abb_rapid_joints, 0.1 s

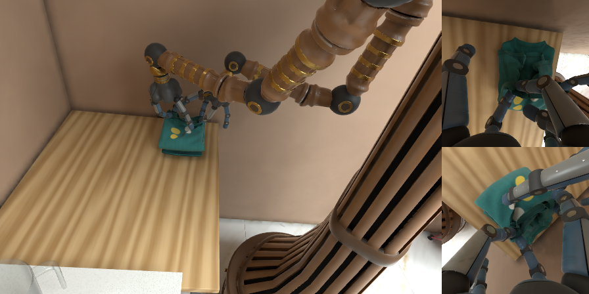R joints -24 4 -1 99 2 -81 69, 611 15 147, 32 19 -93, 70 -70 10, 4, tips 0 -12 176, 116 0 177, 0 12 175, -116 0 177. L joints -35 30 45 73 -6 -97 83, 714 90 148, -1 -25 -97, -2 -97 25, 1, tips 0 14 174, 116 0 177, 0 -7 172, -115 0 177. Torso joints 625. Camera -21 806 827, 42 -65 -63, -78 -62 12
T_ROB_R: MoveAbsJ [-23.7,3.6,-1.2,99.4,2.3,-81.1,69.1], vmax, fine, tool0;
T_ROB_R: g_MoveTo 4.0;
T_ROB_R: Set_thumb [0.0,-11.7,176.3];
T_ROB_R: Set_index [116.2,0.1,177.1];
T_ROB_R: Set_middle [-0.1,11.8,175.4];
T_ROB_R: Set_ring [-116.0,0.1,176.8];
T_ROB_L: MoveAbsJ [-35.1,29.8,44.7,72.9,-6.2,-96.8,82.8], vmax, fine, tool0;
T_ROB_L: g_MoveTo 1.0;
T_ROB_L: Set_thumb [0.0,13.6,174.1];
T_ROB_L: Set_index [115.5,0.1,177.0];
T_ROB_L: Set_middle [0.2,-6.9,172.0];
T_ROB_L: Set_ring [-115.3,-0.1,177.0];
Set_torso [624.8];

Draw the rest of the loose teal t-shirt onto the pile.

T_ROB_R: MoveAbsJ [-23.4,3.7,-1.0,99.2,2.7,-81.1,68.0], vmax, fine, tool0;
T_ROB_R: g_MoveTo 0.7;
T_ROB_R: Set_thumb [0.0,-10.6,175.7];
T_ROB_R: Set_index [115.6,-0.1,177.3];
T_ROB_R: Set_middle [-0.1,9.6,174.1];
T_ROB_R: Set_ring [-115.7,0.1,176.9];
T_ROB_L: MoveAbsJ [-34.9,30.1,44.6,72.2,-6.4,-96.4,82.8], vmax, fine, tool0;
T_ROB_L: g_MoveTo 0.0;
T_ROB_L: Set_thumb [0.0,9.4,171.7];
T_ROB_L: Set_index [116.0,0.0,177.2];
T_ROB_L: Set_middle [0.2,-1.6,168.7];
T_ROB_L: Set_ring [-115.4,-0.1,176.9];
